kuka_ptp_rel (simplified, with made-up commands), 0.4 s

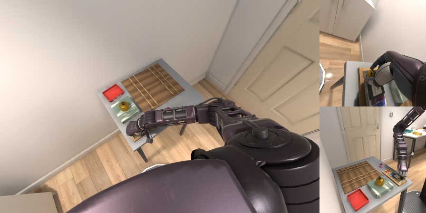R joints 34 32 -82 98 38 -39 4, 360 14 824, 0 0 -100, 39 92 -1, 13, tips 13 21 104, 13 58 106, 5 36 61, -8 33 53, -18 33 48. Torso joints 804. Base. Head -22 61. Camera 112 -27 1507, 46 -18 -87, -37 -93 0

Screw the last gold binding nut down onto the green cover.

PTP_REL {A1 15.06, A2 -6.04, A3 -13.97, A4 -14.06, A5 50.14, A6 -3.00, A7 -63.01}
GRIP(9.8)
SET_thumb({thumb_x 0.8, thumb_y 4.4, thumb_z 0.0})
SET_index({index_x -0.5, index_y -4.2, index_z -0.7})
SET_middle({middle_x 0.0, middle_y -0.1, middle_z 2.1})
SET_ring({ring_x 0.0, ring_y 0.1, ring_z 1.9})
